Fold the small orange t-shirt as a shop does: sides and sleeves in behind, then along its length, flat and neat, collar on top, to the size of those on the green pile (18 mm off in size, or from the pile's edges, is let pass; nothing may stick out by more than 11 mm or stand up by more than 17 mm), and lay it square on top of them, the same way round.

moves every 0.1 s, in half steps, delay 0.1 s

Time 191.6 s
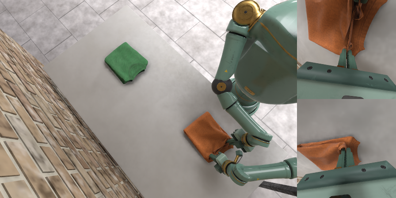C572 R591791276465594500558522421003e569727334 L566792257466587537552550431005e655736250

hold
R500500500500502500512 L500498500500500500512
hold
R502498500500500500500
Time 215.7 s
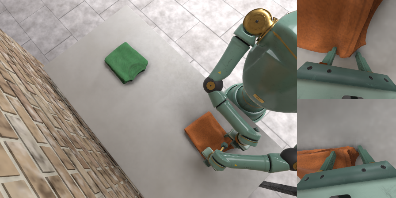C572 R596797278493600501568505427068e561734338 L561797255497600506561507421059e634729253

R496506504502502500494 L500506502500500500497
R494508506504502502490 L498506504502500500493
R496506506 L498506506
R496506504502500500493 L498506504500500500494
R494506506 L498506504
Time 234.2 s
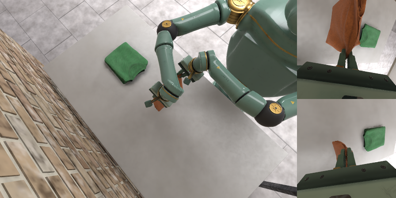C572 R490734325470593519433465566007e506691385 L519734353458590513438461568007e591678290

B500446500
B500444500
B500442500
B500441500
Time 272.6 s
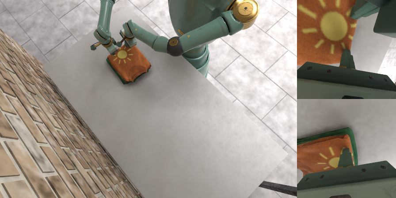C572 R424782412504600504440499580000e435718481 L444782427472595514444472578000e517712379

R502474452498500502500 L479474483504500502500
R501490438498500504500 L471490477504500502500
R500502442496500504500 L471502479504502502500
R502516464 L482518489
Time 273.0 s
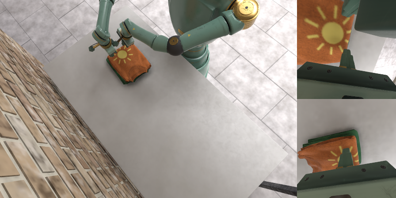C572 R425776404503600503440500580000e435716474 L440776424471594516444470577000e516709378

R501530488498500502500 L494528498500500502500
R500536500 L500536502
R500534500 L500534500
R502532500e504508496 L502528500
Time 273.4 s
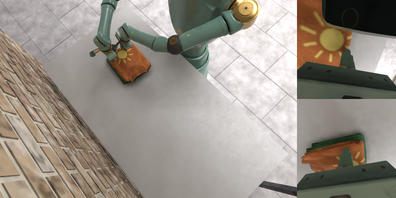C572 R425782399502600501440500580000e437719469 L438782422471594517445469577000e517713381

R500526500 L502520500
R500514500 L502512500
hold
hold
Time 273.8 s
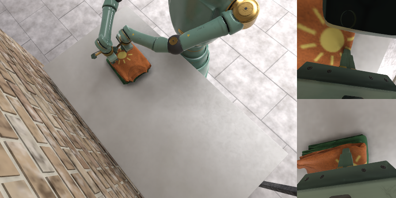C572 R425786399502600501440500580000e438720468 L438785422470594517445469577000e517715383

hold
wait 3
R500502502 L500504500
R500488502 L500494500
R500472500 L502480500
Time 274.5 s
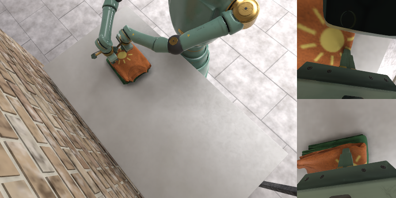C572 R425786399501600501440500580000e438720468 L438785422470594517445468577000e517715383

R500460500 L502466500
R502456504 L506458502
R509464524502500498500 L526464503496500494500
R516476545504500498500 L550476504491500488500e501468472
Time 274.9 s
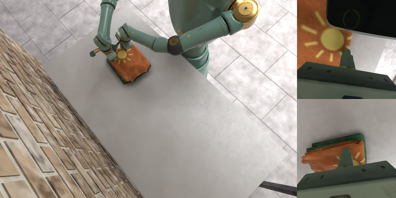C572 R425779399501600501440500580000e436717470 L438779422470594517445469577000e517712380

R522488557504500496500 L564486503489500486500
R524494559504500496500 L566494503489500486500
R522500559504500494500 L566500503489500484500
R520506555 L562508505491500484500
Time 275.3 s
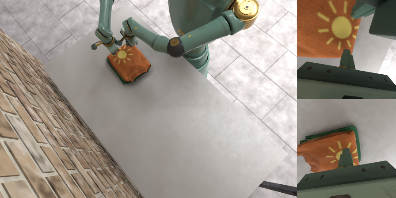C572 R428776410503600503440499580000e434715480 L449776423478597510442479579000e517707374

R512520537502500496500 L540520504494500490500
R505532514 L518532501
R502536500 L504536498
R500536498 L500534498
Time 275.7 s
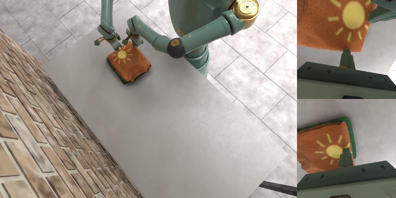C572 R431780417505600504440500580000e434716486 L458780424485599506441486580000e518707373

R502532500 L502530502
R500526502 L502524502
R502514500 L502514502
R500508500
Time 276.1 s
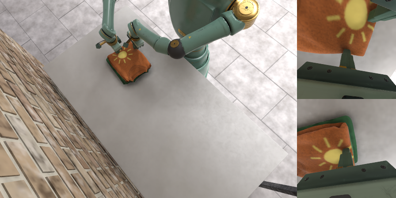C572 R431786417506600505440500580000e435720485 L458786423485599506441486580000e518711375

L500506500
R498504502 L500504500
R500490502 L500490500
R500474502 L500474500
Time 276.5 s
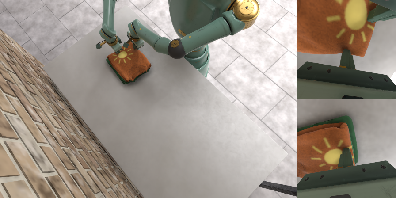C572 R431786417505600505440500580000e435720485 L458786423485599506441486580000e518711375

R498460500 L500462500
R500456500 L502458500
R502470500 L502472500
hold
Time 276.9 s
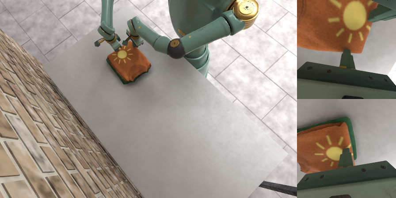C572 R431779417505600505440500580000e434716486 L458780423485599506441486580000e518707373

L500498500
hold
R502498500500500500510 L502498500500500500510
R502496490500500502507 L504496496498500498507
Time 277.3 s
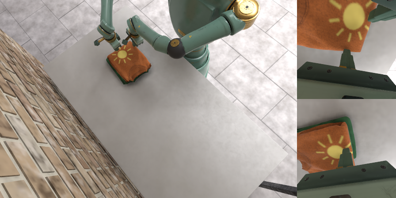C572 R431778417505600505440499580000e433716486 L458778423485599506441486580000e517706372

R503492480500500502504 L506494490
R503490466498500502500 L511490484498500496507
R504488458498500502509 L513488481498500496514
R504486454498500502500 L515486481498500496500
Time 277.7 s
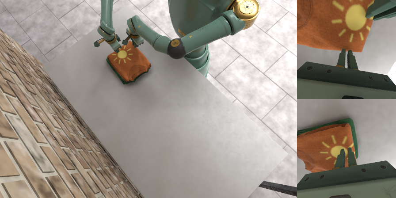C572 R431777413504600504440499580010e433715483 L459777421487599505441488580011e518705371

R506486454498500502507 L515486481496500496507
R506486454498500504500 L515486481496500494500
R504486456498500504507 L515488481498498494507
R504486454496500504500 L513486479498500496500
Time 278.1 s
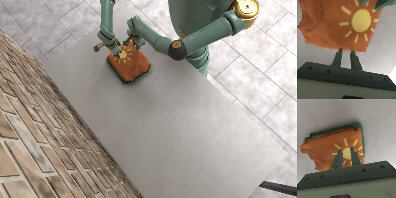C572 R432774403503600503440499580025e435715474 L462774417490599503441492580025e519703368

R506486454496500502506 L513486479498500496505
R506486458498500502500 L513488483496500496500
R504488464498500502500 L513490485496500496503
R503490472 L511492486498500496500
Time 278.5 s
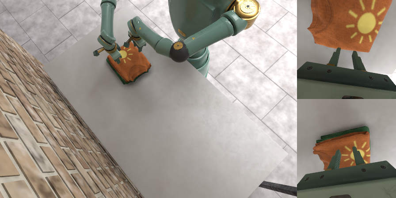C572 R433772394501600501440500580038e436714465 L464772413493600501440495580037e520700364

R503494480498500502500 L506494490
R503496488 L504496496500500498500
R500498496500500502503
hold
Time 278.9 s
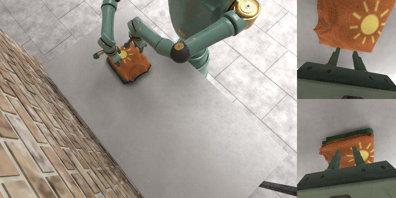C572 R433770389500600500440500580038e438713461 L466770411495600501440496580040e520699363

hold
hold
hold
R517506513500500498494 L504506498498500500495
R535514523500500498490 L508514496496500500490
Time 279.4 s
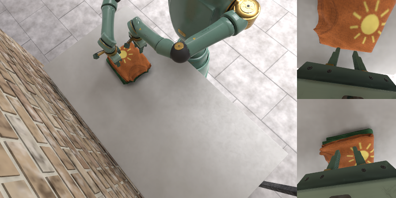C572 R433770389500600501440499580041e438713461 L466771411495600501440497580040e520699363

R543526528 L510526496494500498500
R539536526502500498500 L508536496494500498500
R525540515 L504540496
R510540506 L502538498
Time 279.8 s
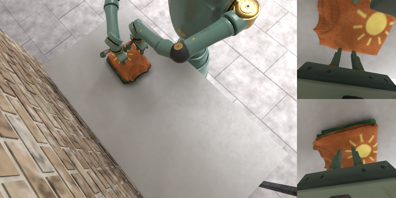C572 R441777395501600501440500580031e437716466 L467777410496600497440500580030e520701364

R502538500 L502536500
R500534500 L502534502
R502526500 L500530500
R500520500 L500526500
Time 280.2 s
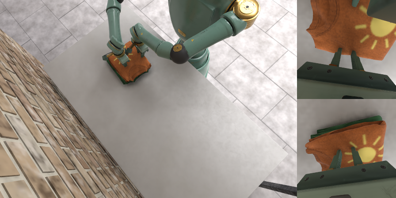C572 R442784395502600502440500580031e439720466 L468784410496600497440501580030e521706366

R500512500 L500516500
hold
hold
R500502500 L500506500
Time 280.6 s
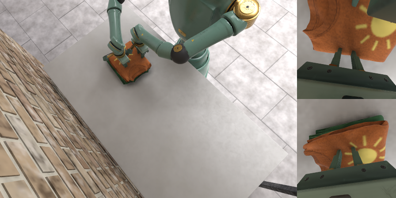C572 R442786395501600501440500580031e440721466 L467786410496600497440500580030e521708366

R500492502 L502492500
R500478502 L502476500
R500464500 L500464498
R500456498500500500503 L502456498500500500496
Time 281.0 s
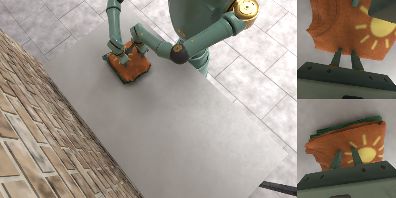C572 R442783395502600502440500580031e439721466 L467783410496600497440500580030e521706365

R497464484 L513464485500500500497
R491476466500500502503 L523476471500500500495
R490486456 L528486461
R488492455498500502504 L530492459500500498497
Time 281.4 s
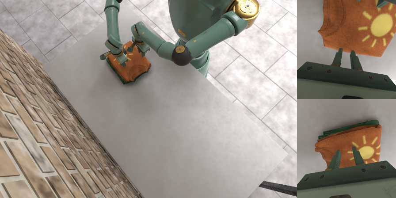C572 R441776390501600502440499580036e439717463 L470776406495600497440500580025e522701361

R486498457 L530500461
R488506461498500502500 L525508465
R493518476 L517520477
R496530490 L508530490
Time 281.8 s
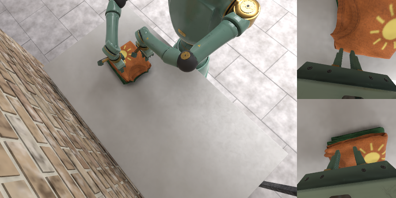C572 R438777382500600501440500580040e442716454 L476777398496600497440500580022e527700353

R500536500 L502536500
R500536502 L500536504
R500532500 L500530500
R502526500 L502526500
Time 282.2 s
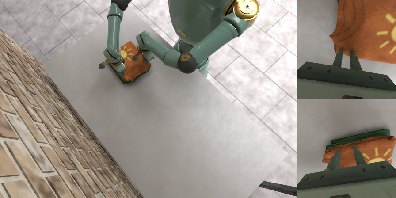C572 R438784382500600501440500580040e445719452 L476784398497600497440501580022e528705353

R500514500 L500514500
R500506502 L502508500
hold
R500502500 L502504500
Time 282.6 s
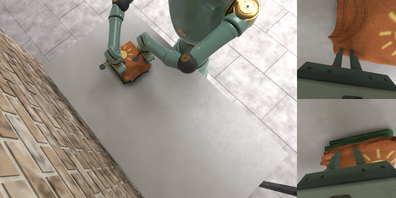C572 R438786381500600500440500580040e446720452 L476786398496600497440500580022e528707354

R500488502 L502490500
R500472502 L500474500
R500460500 L500462500
R502456500 L502458500
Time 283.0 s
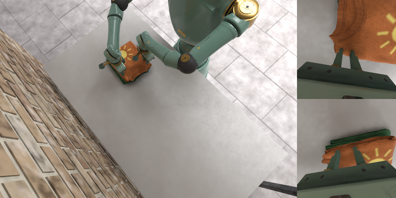C572 R437783382500600500440500580040e445720453 L476783398496600497440500580022e528705353

R502470500 L502472500
L500488500
hold
hold
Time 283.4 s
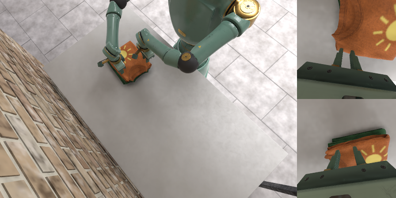C572 R438778381500600500440500580040e444717453 L476778397496600497440501580022e528701352

R500494502500500500503 L506492494504500504497
R500488504500500500510 L512486489508500508491
R498480504 L519484481511498512500
R496476504500500500507 L521484475515498517496
